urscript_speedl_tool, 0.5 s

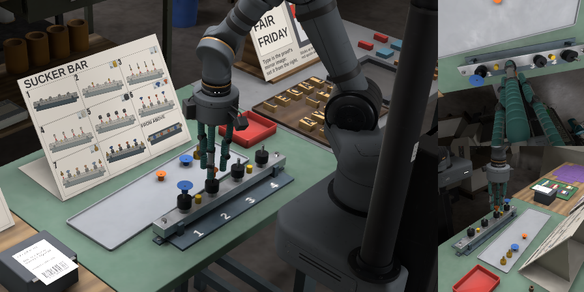R 32 923 1383, 1 100 0, 16 -1 99, 36. Camera 1046, 3 53 85, 100 -5 0

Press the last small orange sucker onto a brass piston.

speedl(in_tool([0.005, 0.003, -0.022, 0.01, 0.00, 0.00]), a=5)
rq_move(183)
